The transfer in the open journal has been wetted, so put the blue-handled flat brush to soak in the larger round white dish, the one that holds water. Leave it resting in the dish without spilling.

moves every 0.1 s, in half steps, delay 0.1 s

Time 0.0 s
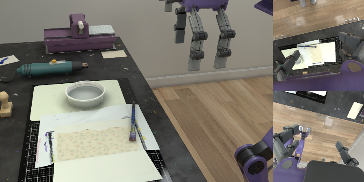C530 R525563496500600500475500597128e568516567 L527563394500600500525500403128e581513331

hold
L495506505500494500500
L488514512500486500500
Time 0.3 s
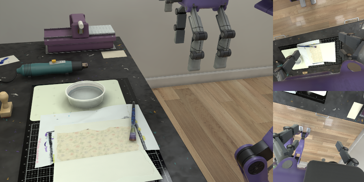C530 R525563496500600500475500597128e569516567 L527563395500600500526500404128e580513331

L480526522500478500500
L473534528500470500491
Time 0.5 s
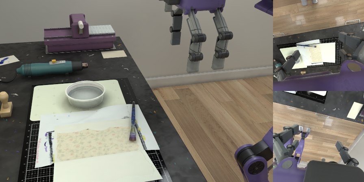C530 R525563496500600500475500597128e568516567 L525566397500600500534500406128e578514333

L471538532500466500500
L471538532500464500487
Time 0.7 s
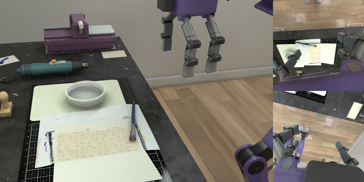C530 R525563496500600500475500597128e568516567 L521570400500600500546500411119e574516336

L469538532500464502500
L469538532500466502485
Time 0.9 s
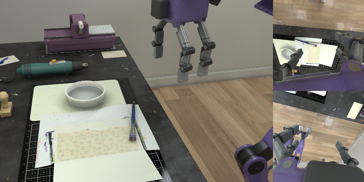C530 R525563496500600500475500597128e568516567 L518574404500600500558500419109e571517339

L471540532500466500500e474510525
L471542530500466500485
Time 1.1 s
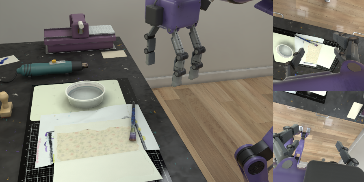C530 R525563496500600500475500597128e568516567 L515578407501600500568499427098e567519342

L471540530500464502500
L473542530500464502486
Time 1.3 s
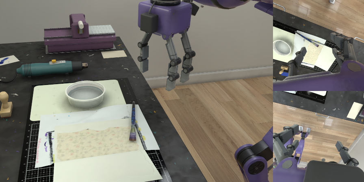C530 R525563496500600500475500597128e568516567 L512583411501600500578499437087e564520345

L473542530500466502500
L473542530500466500485
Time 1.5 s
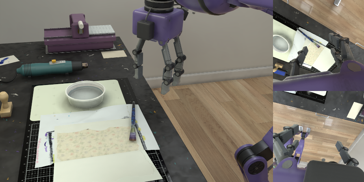C530 R525563496500600500475500597128e568516567 L509588414500600500585500448076e561523349

L473542530500464500500
L475544527500464502486
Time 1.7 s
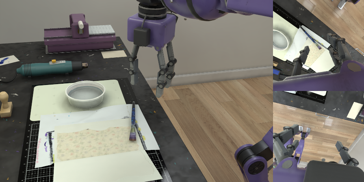C530 R525563496500600500475500597128e568516567 L506592417501600500592499460065e558525352

L475546527500466502500
L477546527500466502487
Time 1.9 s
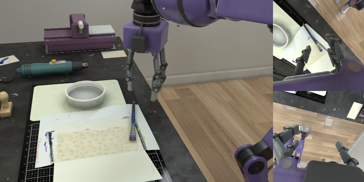C530 R525563496500600500475500597128e568516567 L504596419500600500595500470055e557526354

L478544523500468502500e483518528
L481538520500472502500e486510525
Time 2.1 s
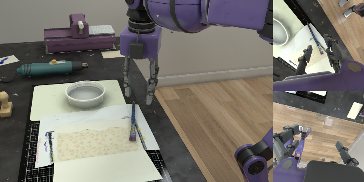C530 R525563496500600500475500597128e568516567 L500602423500600500599500485045e554530359

L487528515500478500500e491510518
L492520510500484500500
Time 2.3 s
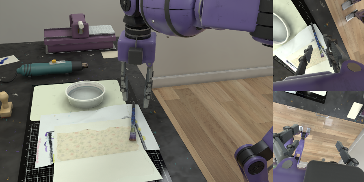C530 R525563496500600500475500597128e568516567 L499606425500600500600500494045e553531361

L495512505500492502500
hold
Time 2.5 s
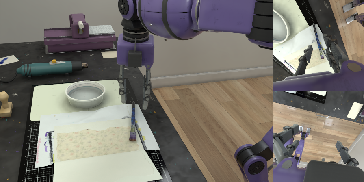C530 R525563496500600500475500597128e568516567 L498607425500600500600500498045e552532362

hold
L500502500500500500497
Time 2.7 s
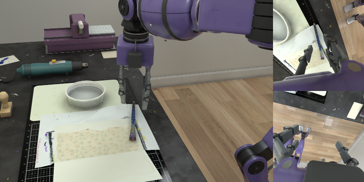C530 R525563496500600500475500597128e569516567 L498607425500600500600500497045e552532362

L500512500
L500526500500500500493
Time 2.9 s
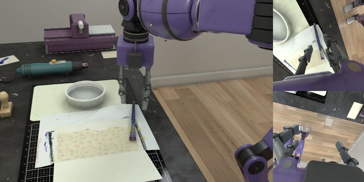C530 R525563496500600500475500597128e569516567 L498608425500600500600500498045e552532362

L502538500502498500500
L502544500502498500489
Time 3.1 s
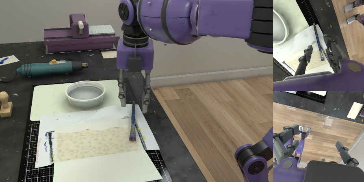C530 R525563496500600500475500597128e569516567 L498612425500600500600500498040e552535362

L500540498
L500534500500500500496
